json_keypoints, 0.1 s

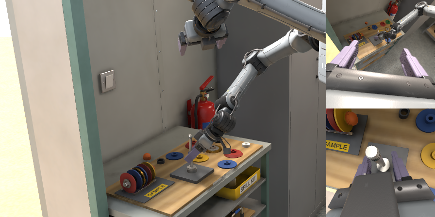R 514 -324 94, 62 -29 -73, -42 -91 0, 48. L 537 119 613, -3 -84 -54, -100 -2 9, 94. Base. Camera 773 1344 835, -9 -95 -30, -99 12 -7
{"right": {"points": [439.9, -289.4, 182.1, 528.5, -292.7, 94.3, 500.1, -354.7, 94.5]}, "left": {"points": [540.6, 219.5, 677.9, 480.6, 117.2, 618.0, 594.2, 120.0, 608.0]}, "base": [0.0, 0.0, 0.000]}

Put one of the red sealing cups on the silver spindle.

{"right": {"points": [439.9, -289.3, 182.1, 528.4, -292.6, 94.2, 500.0, -354.7, 94.5]}, "left": {"points": [540.6, 219.3, 677.7, 480.6, 117.0, 617.8, 594.1, 119.8, 607.8]}}
